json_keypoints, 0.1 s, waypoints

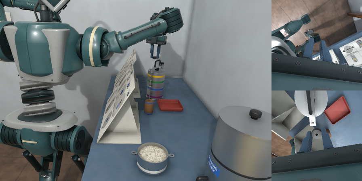R 394 -444 297, 0 1 -100, -28 -96 -1, 26. L 283 110 320, -1 0 -100, 80 -59 -1, 18. Base. Camera -724 -485 521, 92 12 -38, 15 -99 5
{"right": {"points": [394.3, -444.3, 416.8, 400.6, -421.6, 296.9, 387.7, -465.7, 296.7]}, "left": {"points": [284.1, 109.6, 440.3, 298.3, 98.7, 320.1, 267.9, 121.2, 320.4]}, "base": [0.0, 0.0, 0.000]}

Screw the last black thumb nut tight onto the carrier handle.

{"right": {"points": [392.9, -444.0, 417.5, 397.6, -427.0, 297.6, 388.0, -459.8, 297.4]}, "left": {"points": [282.7, 109.7, 440.8, 297.2, 98.9, 320.7, 266.8, 121.3, 320.9]}, "base": [18.1, 3.1, 0.013]}
